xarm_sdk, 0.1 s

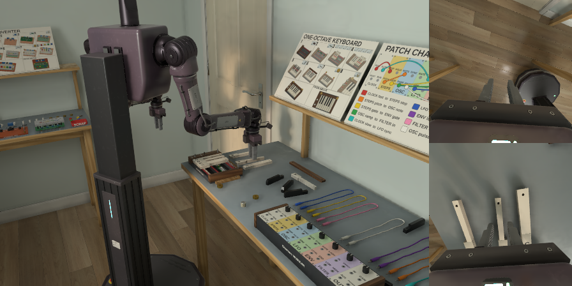R 487 -295 30, 0 0 -100, -58 -82 0, 30. L 534 358 57, 0 0 -100, -29 -96 0, 31. Base. Camera -1061 -1163 804, 76 54 -37, 56 -83 -4
right.set_servo_cartesian([487.4, -294.8, 30.1, 179.9, -0.1, -35.3])
right.set_gripper_position(234)
left.set_servo_cartesian([533.8, 357.8, 57.3, 180.0, -0.1, -17.1])
left.set_gripper_position(238)
base.move(0.0, 0.0, 0.0)

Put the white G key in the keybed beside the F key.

right.set_servo_cartesian([487.3, -294.6, 21.4, 179.8, -0.2, -35.1])
left.set_servo_cartesian([533.5, 357.8, 57.4, 180.0, -0.1, -17.1])
base.move(0.0, 0.1, 0.0)
